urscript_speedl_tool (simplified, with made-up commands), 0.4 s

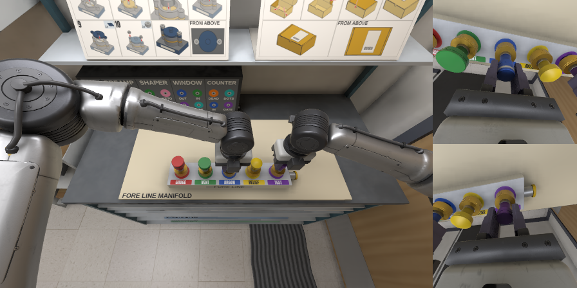R 208 485 226, 0 100 1, 100 0 0, 28. L 45 484 219, 0 100 1, 100 0 0, 27. Base. Head 0 59. Camera 604, 0 85 52, 100 0 0

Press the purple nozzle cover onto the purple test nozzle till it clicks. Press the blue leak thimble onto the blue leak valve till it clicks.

right: speedl(in_tool([0.002, -0.001, -0.008, 0.00, 0.00, 0.00]), a=5)
right: rq_move(254)
left: speedl(in_tool([0.000, -0.002, -0.008, 0.00, 0.01, 0.01]), a=5)
left: rq_move(251)
set_base([0.000, 0.000, 0.000])
set_head([0.00, 0.00])
